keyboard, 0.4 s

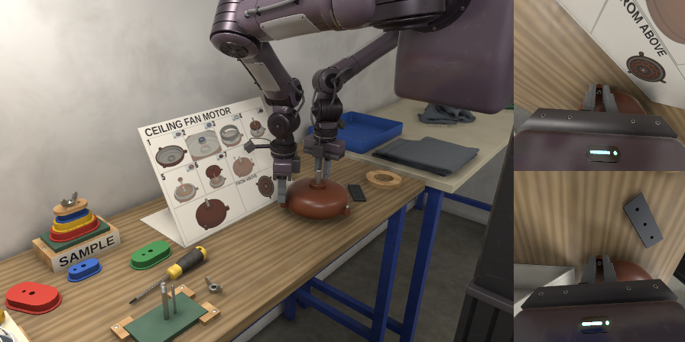R 196 526 1133, -1 100 0, 83 1 -56, 13. L 70 525 1006, 0 100 0, 7 0 100, 12. Base. Camera 577, 0 41 91, 100 -1 0

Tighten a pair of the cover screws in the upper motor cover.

R> a4 w1 q41 x13 L> d1 s5 q42 x12
